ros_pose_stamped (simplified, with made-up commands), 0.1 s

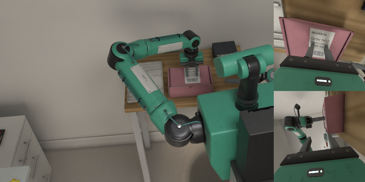R 458 -60 115, 30 96 -1, 2 -1 -100, 60. L 548 92 87, -1 1 -100, -16 -99 0, 36. Base. Camera -843 372 1347, 73 0 -69, -12 -98 -13
right_pose: {position: {x: 0.4575, y: -0.0596, z: 0.1147}, orientation: {x: -0.702, y: 0.099, z: -0.112, w: 0.696}}
right_gripper: {position: 0.0595}
left_pose: {position: {x: 0.5476, y: 0.0921, z: 0.0866}, orientation: {x: -0.997, y: 0.078, z: 0.006, w: 0.002}}
left_gripper: {position: 0.0360}
base: {forward: 0.0000, left: 0.0000, turn_left: 0.000}

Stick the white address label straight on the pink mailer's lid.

right_pose: {position: {x: 0.4580, y: -0.0595, z: 0.1147}, orientation: {x: -0.701, y: 0.100, z: -0.112, w: 0.697}}
left_pose: {position: {x: 0.5470, y: 0.0925, z: 0.0810}, orientation: {x: -0.997, y: 0.078, z: 0.008, w: 0.003}}
left_gripper: {position: 0.0364}
